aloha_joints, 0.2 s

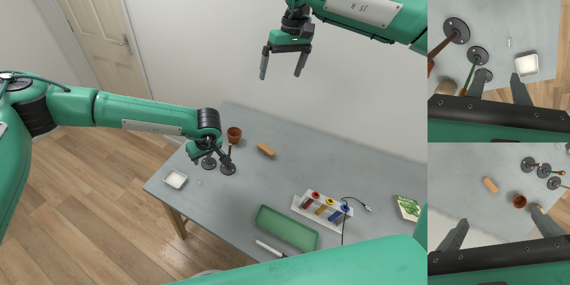R joints 117 46 -104 85 -72 98 -143, 638 -322 1211, 0 0 -100, 0 100 0, 110. L joints 97 9 -108 102 -100 77 -64, 532 -42 963, 23 8 -97, -36 93 -1, 42. Torso joints 677. Camera 135 -16 1468, 68 -12 -73, -17 -98 0
[1.697, 0.157, -1.891, 1.779, -1.752, 1.351, -1.116, 0.38, 2.045, 0.810, -1.812, 1.477, -1.261, 1.707, -2.492, 1.00, 0.677]

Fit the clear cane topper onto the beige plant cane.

[1.662, 0.105, -1.972, 1.813, -1.880, 1.382, -0.888, 0.38, 2.044, 0.809, -1.812, 1.477, -1.261, 1.706, -2.491, 1.00, 0.678]
